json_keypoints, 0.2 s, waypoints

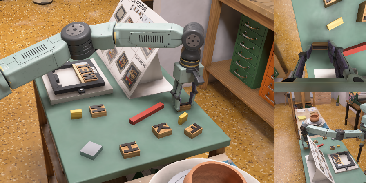R 879 -145 34, 0 0 -100, -99 12 0, 49. Base. Camera 253 -916 713, 41 73 -55, 88 -47 4
{"arm": {"points": [878.7, -144.8, 154.3, 913.0, -148.9, 34.3, 844.7, -140.4, 34.2]}, "base": [0.0, 0.0, 0.000]}

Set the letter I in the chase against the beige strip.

{"arm": {"points": [878.6, -144.8, 158.3, 908.3, -148.4, 38.3, 849.3, -141.0, 38.2]}, "base": [-0.2, 0.0, 0.000]}
